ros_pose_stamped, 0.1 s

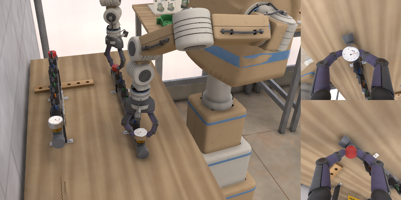R 332 -332 69, 0 0 -100, -51 86 0, 26, tips 0 -21 145, 0 21 146. L 391 166 81, 0 0 -100, 92 -38 0, 36, tips 0 27 145, 0 -26 146. Base. Camera 695 1043 840, -30 -77 -56, -94 35 1
right_pose: {position: {x: 0.3320, y: -0.3320, z: 0.0689}, orientation: {x: 0.265, y: -0.964, z: 0.001, w: 0.002}}
right_gripper: {position: 0.0257}
right_thumb: {thumb_x: 0.0000, thumb_y: -0.0210, thumb_z: 0.1455}
right_index: {index_x: 0.0000, index_y: 0.0213, index_z: 0.1459}
left_pose: {position: {x: 0.3909, y: 0.1657, z: 0.0814}, orientation: {x: 0.831, y: 0.557, z: -0.001, w: 0.001}}
left_gripper: {position: 0.0363}
left_thumb: {thumb_x: 0.0000, thumb_y: 0.0266, thumb_z: 0.1455}
left_index: {index_x: 0.0000, index_y: -0.0263, index_z: 0.1464}
base: {forward: 0.0000, left: 0.0000, turn_left: 0.000}

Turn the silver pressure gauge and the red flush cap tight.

right_pose: {position: {x: 0.3330, y: -0.3307, z: 0.0682}, orientation: {x: 0.020, y: -1.000, z: 0.000, w: 0.003}}
right_gripper: {position: 0.0110}
right_thumb: {thumb_x: 0.0000, thumb_y: 0.0051, thumb_z: 0.1335}
right_index: {index_x: 0.0000, index_y: -0.0156, index_z: 0.1271}
left_pose: {position: {x: 0.3915, y: 0.1658, z: 0.0824}, orientation: {x: 0.941, y: 0.339, z: 0.001, w: 0.004}}
left_gripper: {position: 0.0216}
left_thumb: {thumb_x: 0.0000, thumb_y: -0.0004, thumb_z: 0.1342}
left_index: {index_x: 0.0000, index_y: 0.0117, index_z: 0.1287}
base: {forward: 0.0000, left: 0.0001, turn_left: 0.000}
